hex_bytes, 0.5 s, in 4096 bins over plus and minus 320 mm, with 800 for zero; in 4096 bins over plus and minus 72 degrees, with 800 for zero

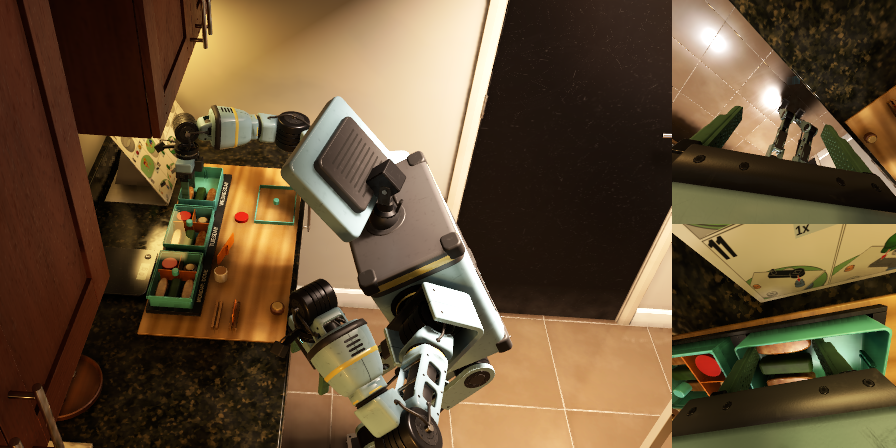R -359 1403 1653, -1 99 -16, 3 16 99, 74. L 17 1238 906, 0 100 0, -50 0 86, 110. Base. Camera 1446, 4 67 74, 100 -6 0

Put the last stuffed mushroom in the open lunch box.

7FC7F177080080080053D800800800800800800000800800800
